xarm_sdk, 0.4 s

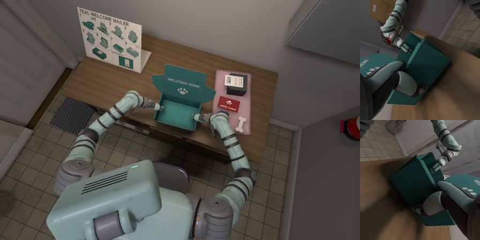R 495 -118 838, 31 11 -95, 1 99 12, 5, tips 13 31 104, 17 47 103, 4 48 102. L 495 124 842, 31 -12 -94, 0 99 -13, 4, tips 13 -33 103, 17 -49 104, 5 -50 103. Base. Camera 140 -92 1797, 31 7 -95, 26 -97 1
right.set_servo_cartesian([495.1, -118.0, 837.5, 172.9, 17.7, 177.5])
right.set_gripper_position(48)
right.move_thumb(13.3, 30.6, 104.1)
right.move_index(17.1, 47.4, 103.3)
right.move_middle(3.9, 48.0, 101.9)
left.set_servo_cartesian([495.4, 123.6, 841.9, -172.3, 17.9, -177.4])
left.set_gripper_position(38)
left.move_thumb(12.9, -32.9, 102.8)
left.move_index(16.9, -48.7, 104.0)
left.move_middle(4.5, -49.7, 103.4)
base.move(0.0, 0.0, 0.0)

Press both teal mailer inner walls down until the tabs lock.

right.set_servo_cartesian([487.6, -118.9, 822.7, 170.6, 17.8, 177.3])
right.set_gripper_position(0)
right.move_thumb(16.9, 59.4, 89.2)
right.move_index(17.1, 42.4, 101.3)
right.move_middle(4.1, 42.9, 98.8)
left.set_servo_cartesian([488.9, 118.5, 822.3, -171.5, 17.8, -177.7])
left.set_gripper_position(0)
left.move_thumb(16.7, -55.1, 92.4)
left.move_index(16.9, -35.0, 97.8)
left.move_middle(4.4, -39.9, 97.8)
